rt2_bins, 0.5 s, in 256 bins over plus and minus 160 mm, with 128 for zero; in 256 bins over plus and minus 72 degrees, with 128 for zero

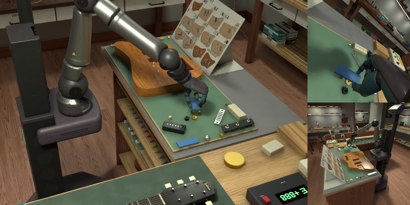R 474 -247 936, -1 -5 -100, 96 -26 1, 13, tips 15 27 124, 15 66 126, 6 44 67, -10 41 60, -21 40 55. Base. Camera -184 -1321 1831, 33 74 -58, 92 -39 2

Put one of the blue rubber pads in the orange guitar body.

0 138 227 155 120 130 189 255 128 128 128 128 128 128 128 128 128 128 128 128 128 128 128 128 128 128
